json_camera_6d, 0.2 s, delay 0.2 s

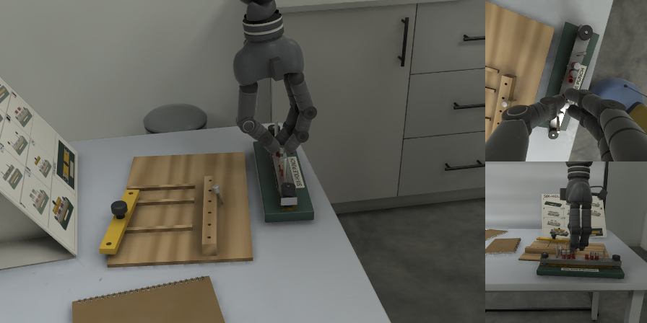R 60 -36 1024, 15 86 48, 95 -27 18, 0, tips 0 -13 177, 15 6 177, -15 13 178. Camera 553, -3 -88 -48
{"arm": {"position": [0.060, -0.036, 1.024], "rotation": [-0.284, -0.425, 0.859, 0.947, -0.266, 0.181], "gripper": 0.000, "thumb": [0.000, -0.013, 0.177], "index": [0.015, 0.006, 0.177], "middle": [-0.015, 0.013, 0.178]}}

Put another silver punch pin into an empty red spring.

{"arm": {"position": [0.061, -0.027, 1.029], "rotation": [-0.284, -0.425, 0.859, 0.947, -0.266, 0.181], "gripper": 0.000, "thumb": [0.000, -0.010, 0.176], "index": [0.015, 0.007, 0.177], "middle": [-0.015, 0.008, 0.177]}}
